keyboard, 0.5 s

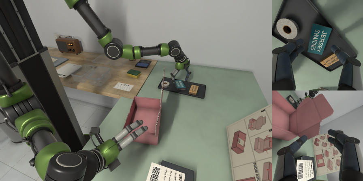R -11 385 297, 75 5 66, 30 -92 -27, 55, tips 0 -37 146, 12 36 147, -12 35 147. L 274 535 827, 0 100 0, 98 0 21, 73, tips 0 46 146, 12 -45 147, -12 -45 147. Base. Camera 588, -3 59 80, 100 4 0

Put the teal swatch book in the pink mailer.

L> a1 f20 x8 thumb 0 -4 0 index 0 4 0 middle 0 5 0
